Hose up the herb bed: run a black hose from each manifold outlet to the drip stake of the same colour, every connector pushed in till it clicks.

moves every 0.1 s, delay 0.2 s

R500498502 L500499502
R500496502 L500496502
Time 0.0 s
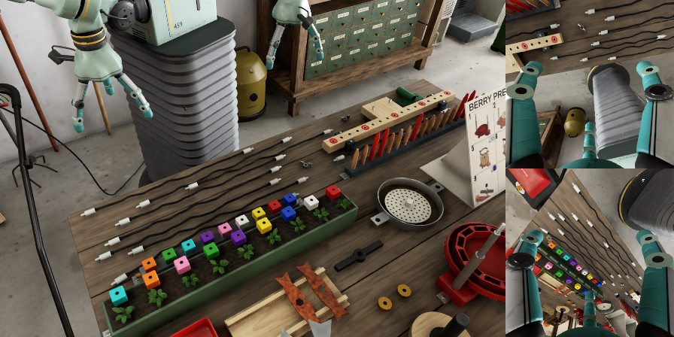C545 R424619415500600500564500576142t500418647i571541647m429541647e361558448 L524617477500600500435500424142t500582647i571459647m429459647e534566547

R500489502e503490499 L500489502e498492497
R499480502e503482499 L499480502e498483497
R499472502e503474499 L499472502e498475497
R499471502e502472498 L499471502e499474497
R500477502e503477497 L500477502e500478497
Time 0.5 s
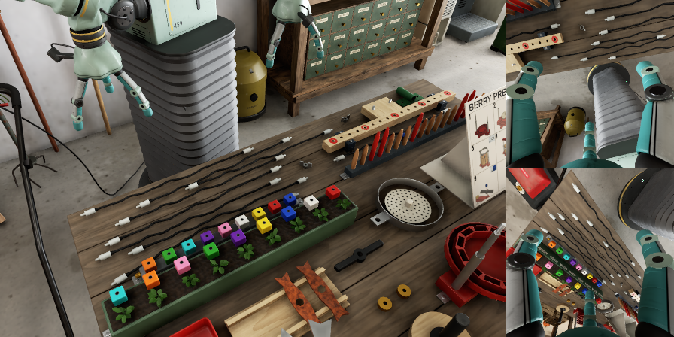C545 R424615415500600500564500577142t500418647i571541647m429541647e361554449 L524614477500600500435500424142t500582647i571459647m429459647e534562547

R500486501
hold
hold
hold
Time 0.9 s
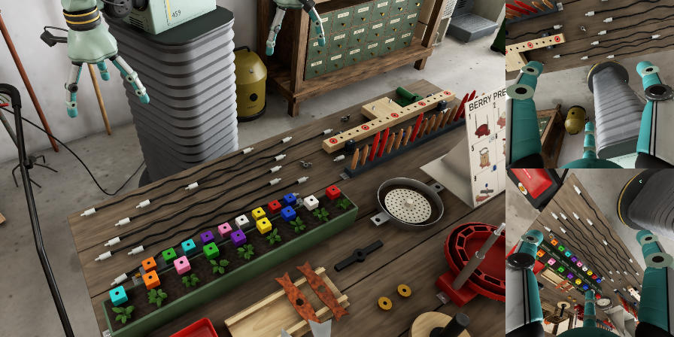C545 R424609415500600500564500576142t500418647i571541647m429541647e361548448 L524607478500600500435500424142t500582647i571459647m429459647e534556547

hold
L506500511500501500500t500498500i498501500m502501500
L514502522500503500500t500490500i491505500m509505500
L527506537500506500500t500488500i490506500m510506500
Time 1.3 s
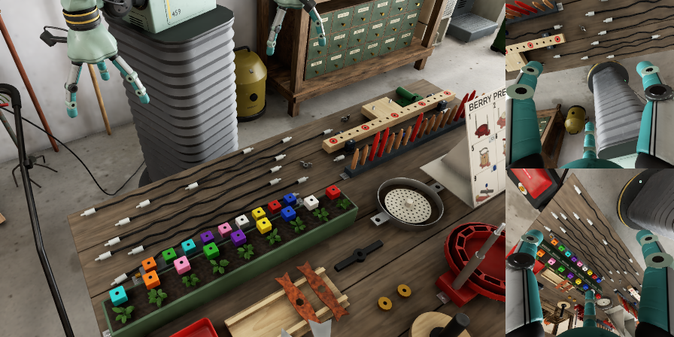C545 R424609415500600500564500576142t500418647i571541647m429541647e361548448 L524607477500600500435500424142t500582647i571459647m429459647e534556547

L536510549499508500500t500490500i490506500m510506500
L543512557499509500500t500493500i491505500m509505500
L545513561500509500500t500494500i490506500m510506500
L545513562500509500500t500495500i490506500m510506500
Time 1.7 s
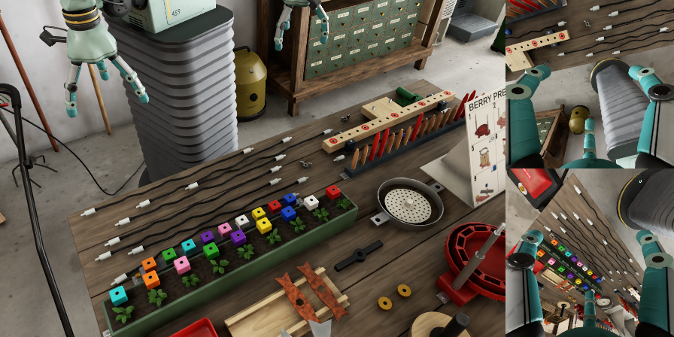C545 R424609415500600500564500577142t500418647i571541647m429541647e361548448 L532610488500600500431500428121t500569647i559466647m441466647e544557561

R499498502 L545512561500509500500t500494500i490505500m510505500
L545513561500510500500t500493500i490506500m510506500
L545513561500510500500t500492500i490506500m510506500
L545513561501510500500t500492500i490506500m510506500
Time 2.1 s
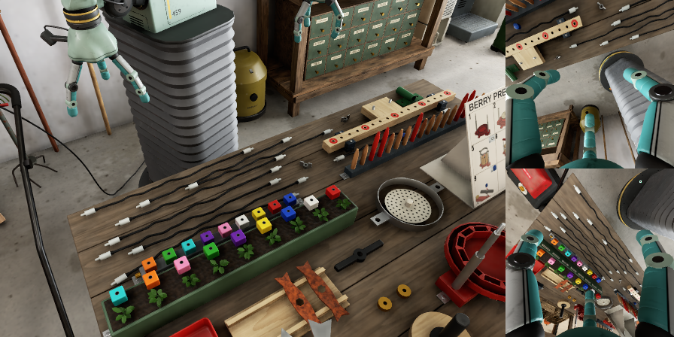C545 R424609415500600500564500577142t500418647i571541647m429541647e361548448 L547614506500600499424500435097t500561647i547473647m453473647e552560580

L545513561500509500500t500491500i490506500m510506500
L546513561501509500500t500491500i489506500m511506500
L546513561500509500500t500491500i489506500m511506500
L545513561500510500500t500488500i489506500m511506500
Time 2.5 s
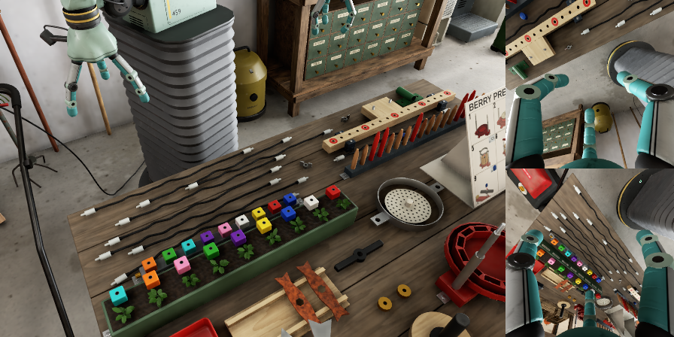C545 R424609415500600500564500576142t500418647i571541647m429541647e361548448 L559618523500600500418500442075t500552647i537479647m463479647e555562594

L545513561500510500500t500488500i489507500m511507500
L545513561500510500500t500487500i490506500m510506500
L545513561500509500500t500487499i495503499m505503499
L545513561500509500500t500487499i496502499m504502499
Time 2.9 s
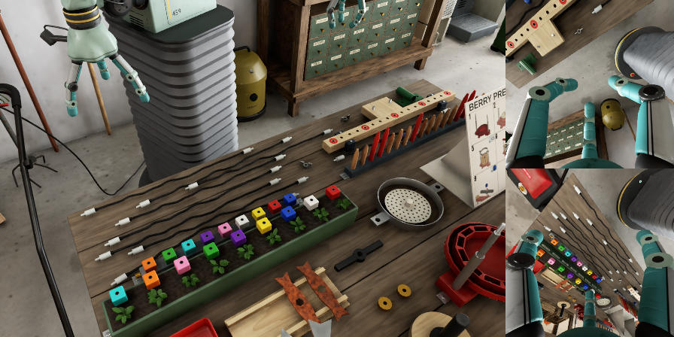C545 R424609415500600500564500577142t500418647i571541647m429541647e361548448 L575623543500600499412499452042t500536647i522487647m478487647e556566614

L544512559500509499500t500495499i494503498m506503498
L538510552501508499500t500486494i478512488m522512488
L530508541501507499500t500496500i500500501m500500501
L518505526t500499502i506497503m494497503
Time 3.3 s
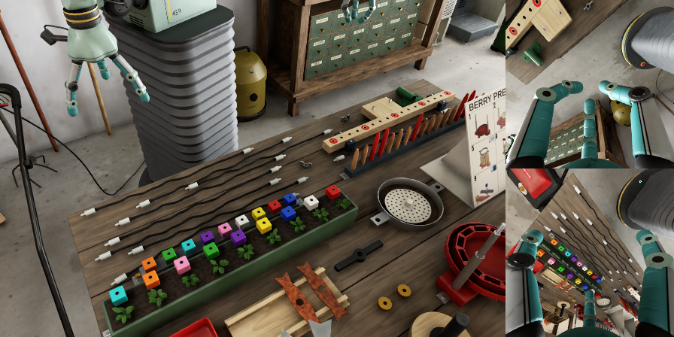C545 R424609415500600500564500577142t500418647i571541647m429541647e361548448 L588627560499600499408499460026t500524646i517490646m483490646e555569623

L509502513t500503503i508495504m492495504
L503500505500501500500t500500501i504497501m496497501
hold
hold
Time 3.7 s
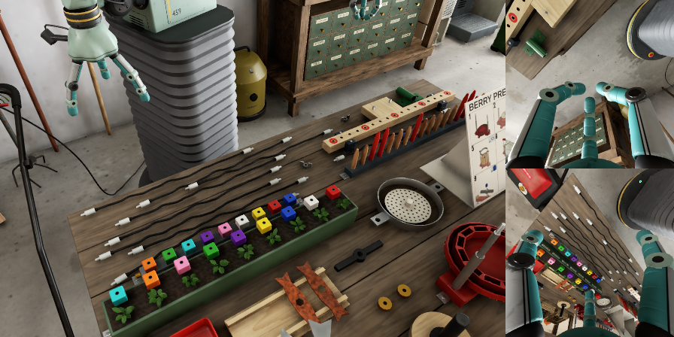C545 R424608415500600500564500576142t500418647i571541647m429541647e361548448 L596629570500600500406500465020t500520646i515491646m485491646e554571628

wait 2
R497499501
R495500500500501499500
R491501499501501498500
R488503499501502497500
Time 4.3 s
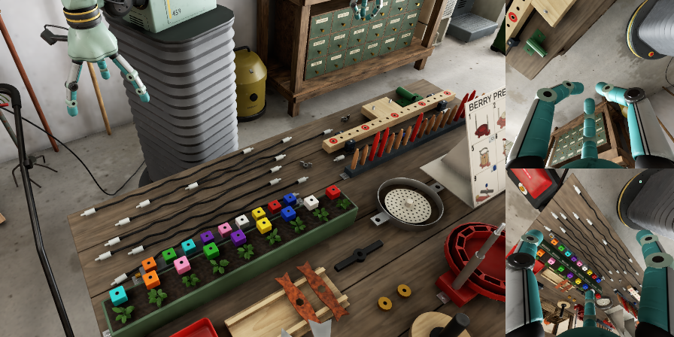C545 R424608415500600500564500576142t500418647i571541647m429541647e361549448 L596629571500600500406500466022t500519646i516490646m484490646e554571628

R485504499502503496500
R483507499502503495500
R482509499503503494500
R481513500504503493500
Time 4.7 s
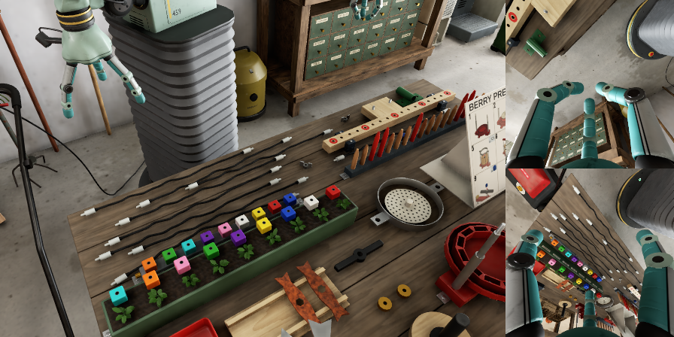C545 R421610415504600502566496575142t500418647i571541647m429541647e356553449 L596629570500600500406500466022t500519646i516490646m484490646e554571628

R483516502505502493500e478536498
R486519503505501492500e479541497
R491522505505500491500e482546495
R497524506506499490500e485550494
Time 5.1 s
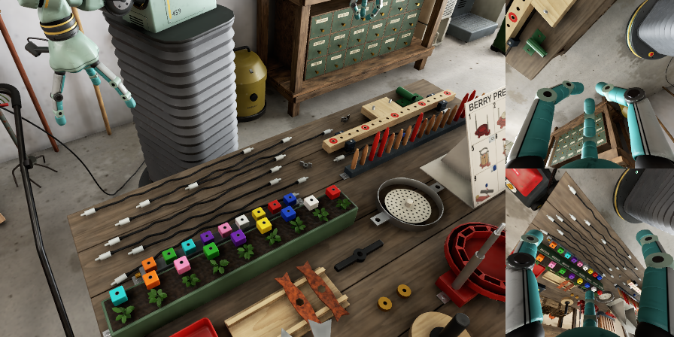C545 R416614415511599506568488573142t500418647i571541647m429541647e348563449 L596629570500600500406500466022t500519646i516490646m484490646e554571628

R504526508507497490500e492551491
R512528510507495490500e498554489
R520527512507493489500e505556485
R529526515506491489500e514558484
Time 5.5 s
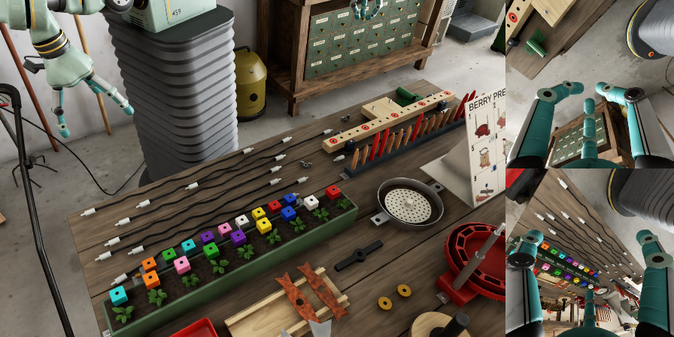C545 R415622416522597512565476572142t500418647i571541647m429541647e344579446 L596629570500600500406500466022t500519646i516490646m484490646e554571628

R538522518506488489500e522558481
R547518521504486490500e533555478
R554512523503484490500e543549476
R561506525501482491500e552544475
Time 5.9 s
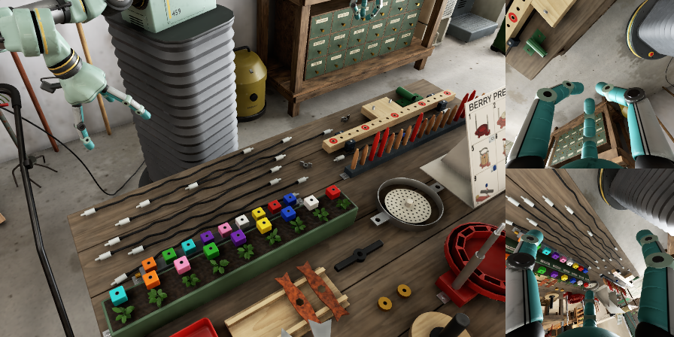C545 R425630421531593522554464576142t500418647i571541647m429541647e349596441 L596629570500600500406500466022t500519646i516490646m484490646e554571628

R567502531500479492500e561534474
R572499540499476493500e568528475
R574497549498474495500e576518476
R573493556497472497500e580511479
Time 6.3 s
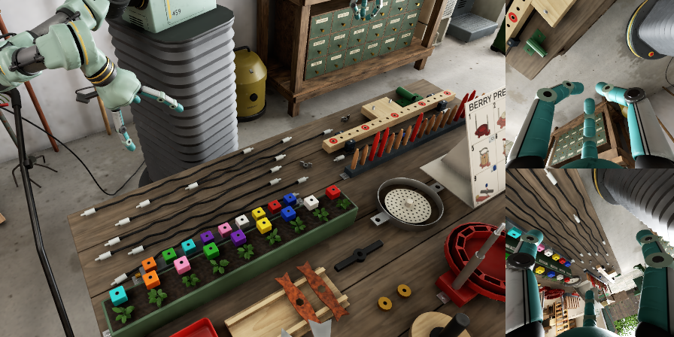C545 R444632429534589530534458584142t500418647i571541647m429541647e366608434 L596629570500600500406500466022t500519646i516490646m484490646e554571628

R568489559494472498500e582498482
R562485560492472499500e583490487
R554483559489473500500e581482492
R547482557487474501500e576475496
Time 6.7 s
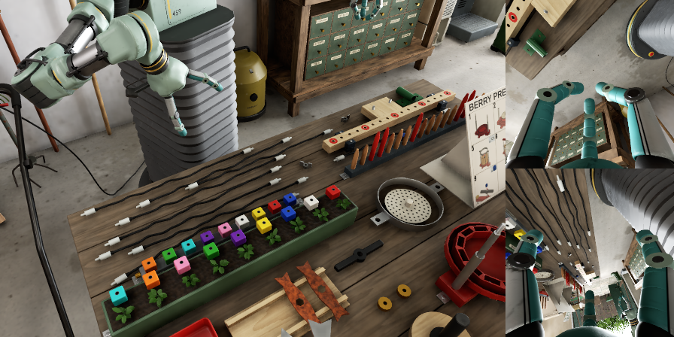C545 R467631445527589536506461592142t500418647i571541647m429541647e391609428 L596629570500600500406500466022t500519646i516490646m484490646e554571628

R539482554486476501500e572469501
R532483549485477501500e566467505
R526484544485480502500e559464508
R520486538485482502500e552464511
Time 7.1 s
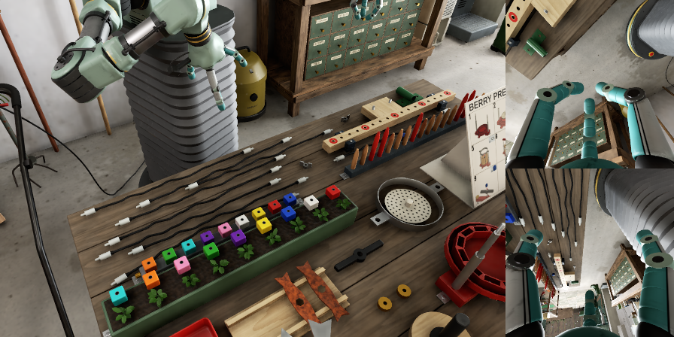C545 R481626463517594529480474595142t500418647i571541647m429541647e414601427 L596629571500600500406500466022t500519646i516490646m484490646e554571628

R516488533485484502500e545464512
R511490528486487502500
R508491523488489501500
R506492518490491501500
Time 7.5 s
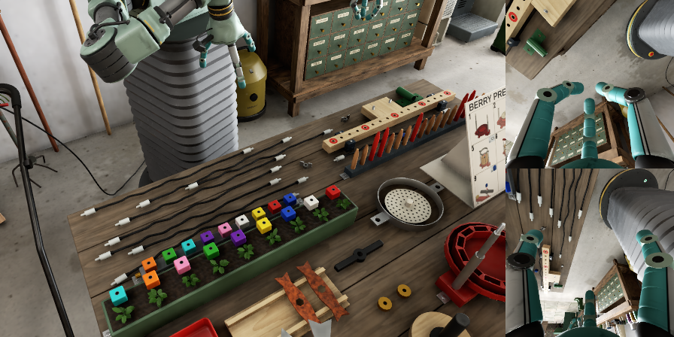C545 R488622475510598516462489592142t500418647i571541647m429541647e429590431 L596629571500600500406499466022t500519646i516490646m484490646e554571628

R504494513492493501500
R502496509
R500497505497498500500
R499498502499499500500
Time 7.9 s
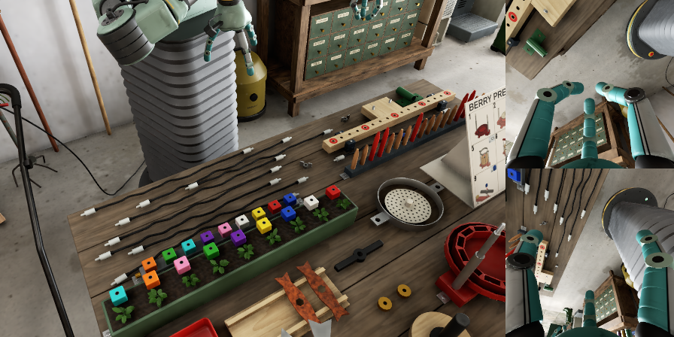C545 R490620480507600506453498588142t500418647i571541647m429541647e436584434 L596629571500600500406499466022t500519646i516490646m484490646e554571628

hold
hold
hold
hold
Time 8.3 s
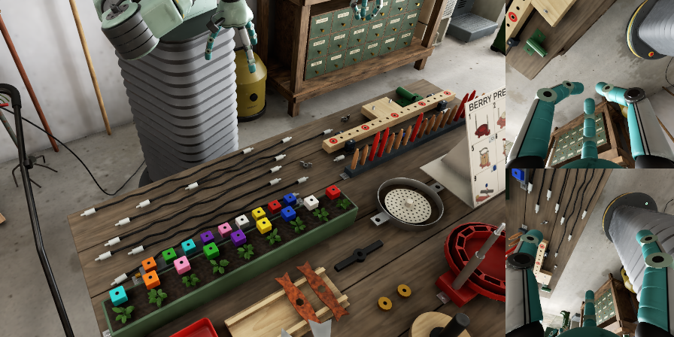C545 R491620481507600504452500588142t500418647i571541647m429541647e436583434 L596629571500600500406499466022t500519646i516490646m484490646e554571628

hold
R497498500
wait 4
Rt500508500i493496500m507496500
Rt500512500i490494500m510494500 L498499499
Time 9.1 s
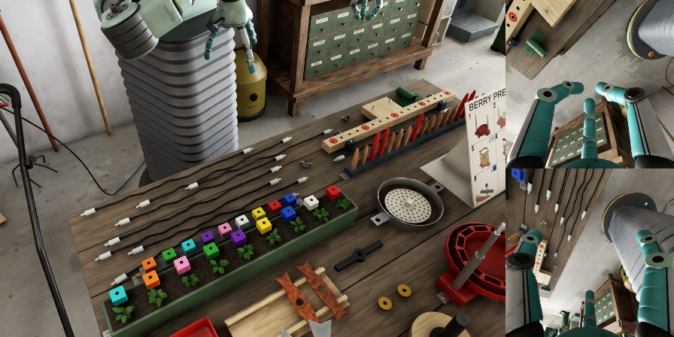C545 R490619481507600504452500588142t500418647i571541647m429541647e436583434 L596629571500600500406499466022t500519646i516490646m484490646e554571628

Rt500511500i490495500m510495500 L498499498
R498498501t500508499i491495499m509495499 L497499497501500499500
Rt500506500i491495500m509495500
Rt500505500i491494500m509494500
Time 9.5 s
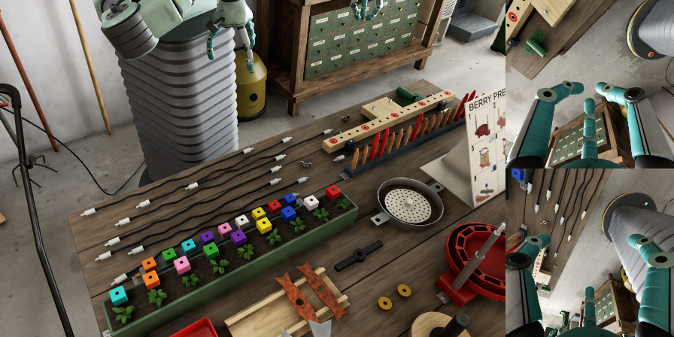C545 R490619481507600504452500588120t500432647i558534647m442534647e436583434 L596629570500600500406500466022t500519646i516490646m484490646e554571628

R498499500t500506500i490494500m510494500 L498498500500500500500
Rt500507500i490494500m510494500
Rt500508500i490494500m510494500
Rt500508500i490494500m510494500
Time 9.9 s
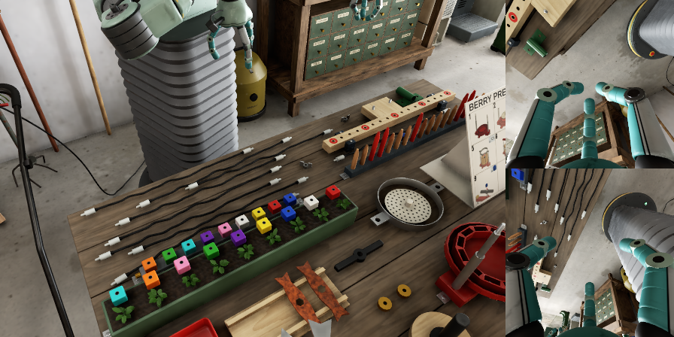C545 R490619481507600504452500588099t500438647i548528647m452528647e436583434 L596629570500600500406500466022t500519646i516490646m484490646e554571628

Rt500508500i490494500m510494500
Rt500508500i489494500m511494500 L498498500
Rt500508500i489494500m511494500 L497497500
Rt500511500i489494500m511494500
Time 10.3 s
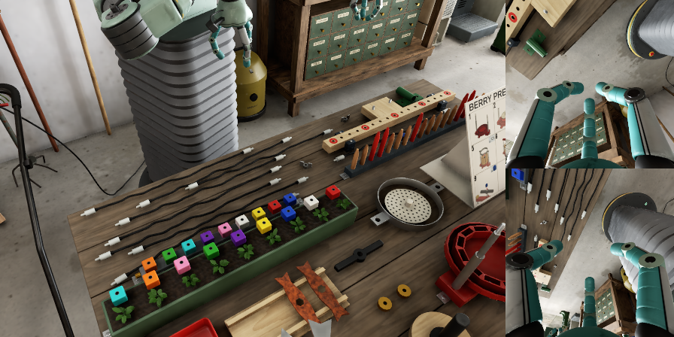C545 R490619481507600504452500588071t500450647i535520647m465520647e436583434 L596629570500600500406500466022t500519646i516490646m484490646e554571628

Rt500512500i495497500m505497500 L497497500
Rt500512500i495497500m505497500
Rt500512500
Rt500503499i494497498m506497498
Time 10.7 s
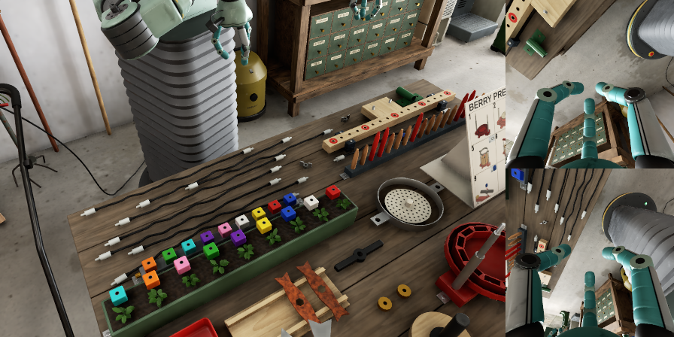C545 R490619481507600504452500588048t500463647i526515647m474515647e436583434 L596629570500600500406500466022t500519646i516490646m484490646e554571628

Rt500514495i480489491m520489491
Rt500503500i499499500m501499500 B502501498
Rt500511497i490494495m510494495 B508505490
Rt500498502i510505504m490505504 B519512478
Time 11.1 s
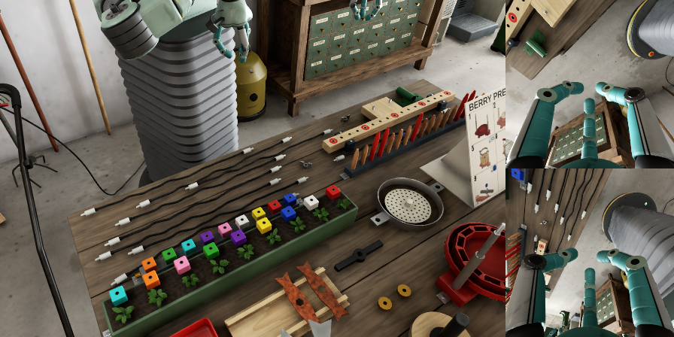C545 R490619481507600504452500588020t500476644i513508643m487508643e436583434 L596629570500600500406500466022t500519646i516490646m484490646e554571628

B530519464
R504501499500500500500 B541524453
B548528444
B552530440
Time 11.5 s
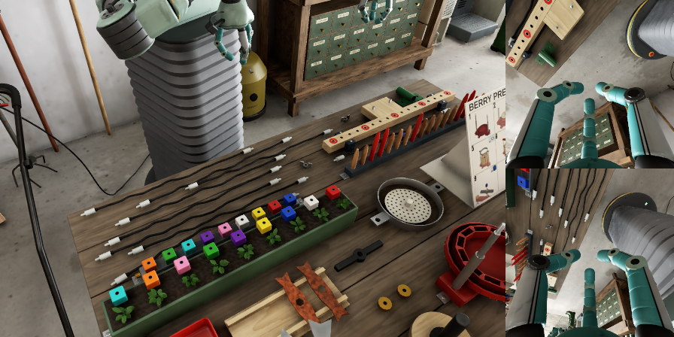C545 R494619474508600503460500592034t500474646i521512646m479512646e437583432 L607629553500600500403500474022t500519646i516490646m484490646e572571614

B551530439
B549528443
B543525450
B534520460
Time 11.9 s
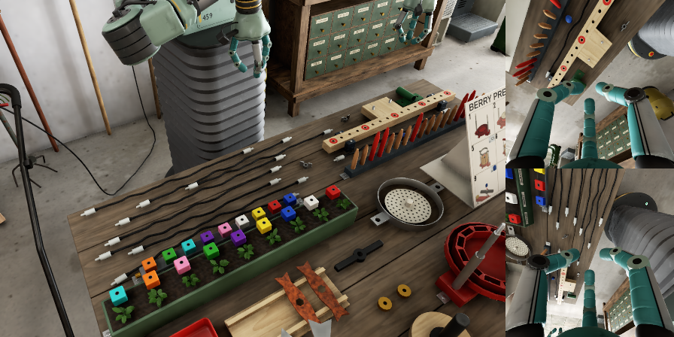C545 R502620461508600502474500596036t500474646i523513647m477513647e438583429 L625630523500600500401500488022t500519646i516490646m484490646e594571593

B523514472
B512507485
hold
hold
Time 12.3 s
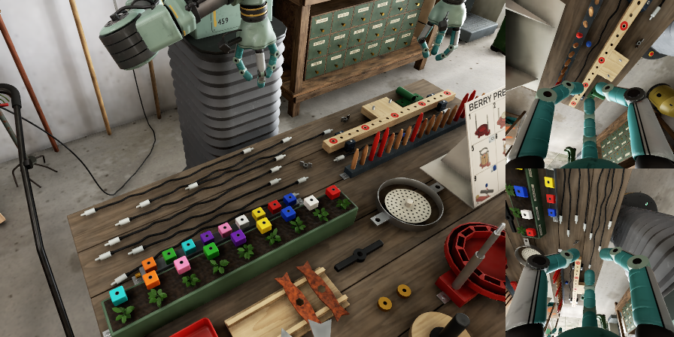C545 R505620451508600502484500599036t500474646i523513647m477513647e437583425 L634629499500600501400500499022t500519646i516490646m484490646e614571569

hold
hold
hold
hold
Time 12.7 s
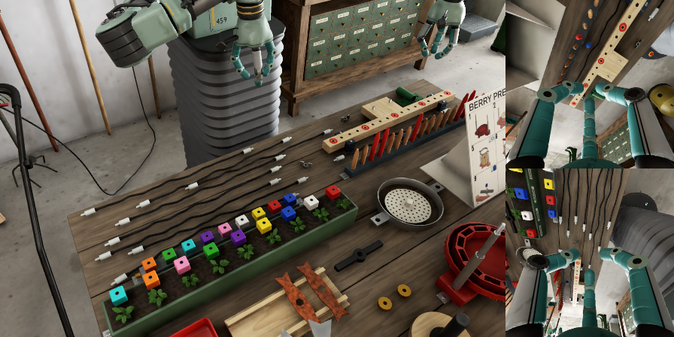C545 R503619452509600501484500599036t500474646i523513647m477513647e437583425 L632628501500600500400500499022t500519646i516490646m484490646e613571569

hold
hold
hold
hold
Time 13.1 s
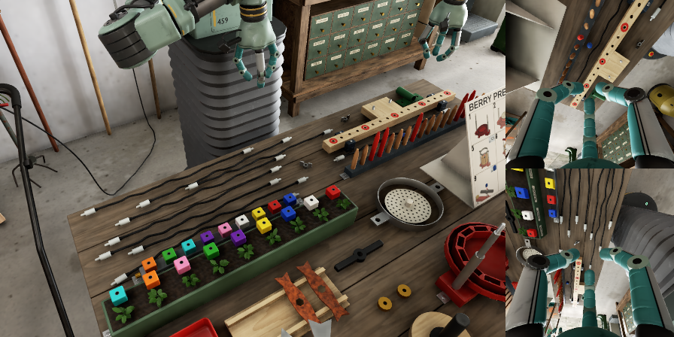C545 R505619451508600501484500599036t500474646i523513647m477513647e438583425 L633629500500600500400500499022t500519646i516490646m484490646e613571569

hold
hold
R499501500500498500500 L499510501
R498503500500495500500 L498522502
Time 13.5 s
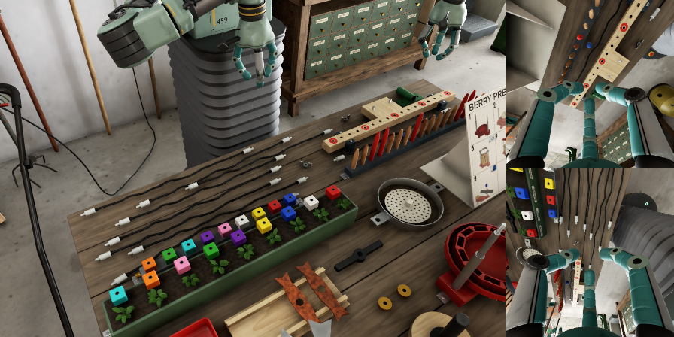C545 R504619451508600501484500599036t500474646i523513647m477513647e438583425 L633629500500600500400500499022t500519646i516490646m484490646e613571568

R497507500500491499500 L498541502
R497510500499487499500 L499555502
R497512499499485499500 L499564502
R497512499499484499500 L499565502
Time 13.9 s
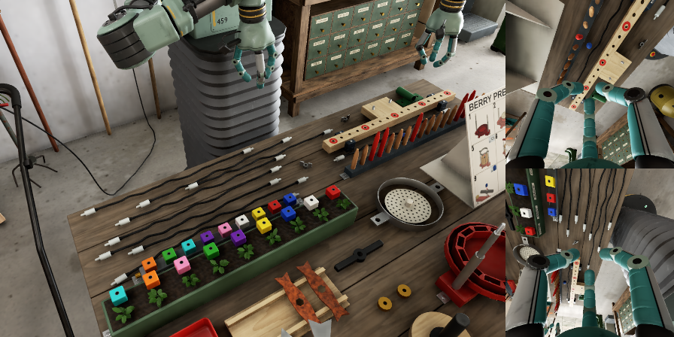C545 R504621451509600502477500597036t500474646i523513647m477513647e437584425 L633639500500600500400500499022t500519646i516490646m484490646e615576569

R497512499500485499500 L498563501
R497510500500486499500 L498562501
R497508500500490499500 L498561501
L498559501
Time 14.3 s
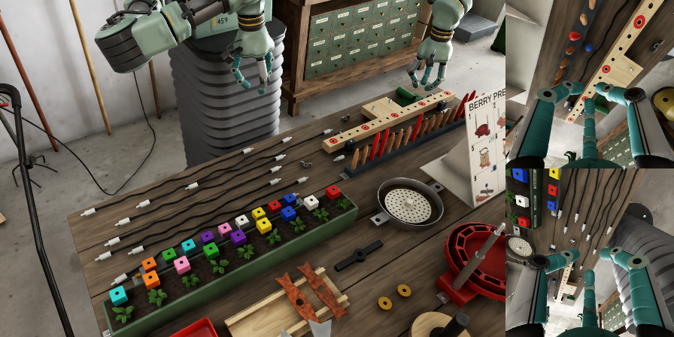C545 R504625451509600503461501592036t500474646i523513647m477513647e435586424 L633660501500600501400500499022t500519646i516490646m484490646e616585568

L499550501
L498540501
L499524501
hold
